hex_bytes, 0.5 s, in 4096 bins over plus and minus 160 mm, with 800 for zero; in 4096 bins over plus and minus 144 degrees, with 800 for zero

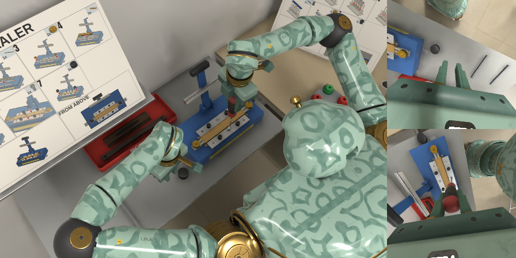R 122 866 570, 0 100 0, 57 0 -82, 29. L -62 954 387, 0 100 0, -65 0 -76, 19. Base. Camera 1096, 1 87 49, 100 -1 0

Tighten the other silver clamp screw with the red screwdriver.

7FD7FC7F58007FB8C0FEF800800800800800800D2E800800800
